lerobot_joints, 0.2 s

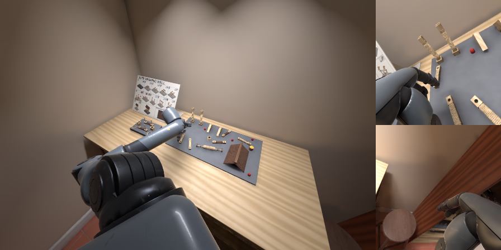R joints 38 75 -10 126 69 -93 48, 540 -275 1140, 0 0 -100, 100 0 0, 96, tips 17 -13 122, 29 106 123, 6 107 125, -18 107 121. L joints -35 45 27 121 27 -70 48, 346 599 868, -1 1 -100, -65 -76 0, 71, tips 17 13 122, 29 -105 124, 6 -44 75, -13 -40 66. Torso joints 634. Base. Head 60 39. Camera 93 74 1400, 39 67 -63, 87 -50 0
{"right_j1.pos": 38.2, "right_j2.pos": 75.4, "right_j3.pos": -10.4, "right_j4.pos": 126.1, "right_j5.pos": 69.3, "right_j6.pos": -92.5, "right_j7.pos": 47.9, "right_grip.pos": 100, "right_thumb_x.pos": 16.8, "right_thumb_y.pos": -12.6, "right_thumb_z.pos": 122.0, "right_index_x.pos": 29.1, "right_index_y.pos": 106.0, "right_index_z.pos": 123.5, "right_middle_x.pos": 5.6, "right_middle_y.pos": 106.9, "right_middle_z.pos": 124.6, "right_ring_x.pos": -18.0, "right_ring_y.pos": 106.8, "right_ring_z.pos": 121.1, "left_j1.pos": -35.4, "left_j2.pos": 44.8, "left_j3.pos": 26.9, "left_j4.pos": 121.3, "left_j5.pos": 27.0, "left_j6.pos": -70.4, "left_j7.pos": 48.1, "left_grip.pos": 74, "left_thumb_x.pos": 17.2, "left_thumb_y.pos": 12.9, "left_thumb_z.pos": 121.7, "left_index_x.pos": 29.0, "left_index_y.pos": -105.3, "left_index_z.pos": 123.5, "left_middle_x.pos": 5.6, "left_middle_y.pos": -43.7, "left_middle_z.pos": 74.9, "left_ring_x.pos": -13.1, "left_ring_y.pos": -40.0, "left_ring_z.pos": 66.5, "t1.pos": 634.1, "forward.pos": 0.0, "left.pos": 0.0, "turn_left.pos": 0.0, "pan.pos": 59.9, "tilt.pos": 39.1}

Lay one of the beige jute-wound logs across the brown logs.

{"right_j1.pos": 38.3, "right_j2.pos": 75.4, "right_j3.pos": -10.5, "right_j4.pos": 126.1, "right_j5.pos": 69.3, "right_j6.pos": -92.5, "right_j7.pos": 47.9, "right_grip.pos": 100, "right_thumb_x.pos": 16.8, "right_thumb_y.pos": -12.6, "right_thumb_z.pos": 122.0, "right_index_x.pos": 29.1, "right_index_y.pos": 105.9, "right_index_z.pos": 123.5, "right_middle_x.pos": 5.6, "right_middle_y.pos": 106.9, "right_middle_z.pos": 124.6, "right_ring_x.pos": -18.0, "right_ring_y.pos": 106.8, "right_ring_z.pos": 121.1, "left_j1.pos": -35.0, "left_j2.pos": 44.2, "left_j3.pos": 25.6, "left_j4.pos": 120.2, "left_j5.pos": 25.9, "left_j6.pos": -69.4, "left_j7.pos": 48.3, "left_grip.pos": 68, "left_thumb_x.pos": 17.2, "left_thumb_y.pos": 8.9, "left_thumb_z.pos": 122.7, "left_index_x.pos": 29.0, "left_index_y.pos": -101.3, "left_index_z.pos": 124.5, "left_middle_x.pos": 5.6, "left_middle_y.pos": -43.7, "left_middle_z.pos": 75.5, "left_ring_x.pos": -13.2, "left_ring_y.pos": -40.1, "left_ring_z.pos": 66.3, "t1.pos": 634.1, "forward.pos": 0.0, "left.pos": 0.0, "turn_left.pos": 0.0, "pan.pos": 59.9, "tilt.pos": 39.1}
